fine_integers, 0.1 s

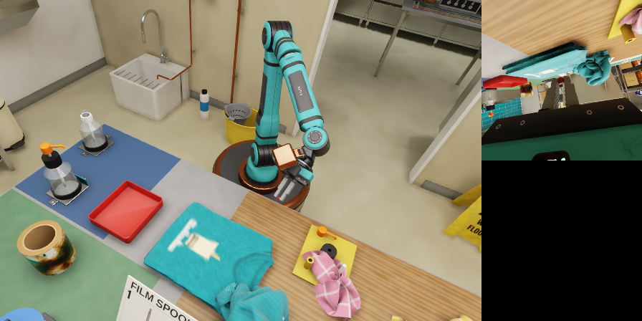R 581 122 139, 75 -32 -57, 40 92 1, 12. Base. Camera 1221 95 917, -69 -13 -71, -28 96 9
58074,12151,13874,4501,21443,-2221,1190,0,0,0

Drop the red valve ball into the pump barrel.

57128,4873,15203,5565,21192,-2944,0,-2,-22,-1
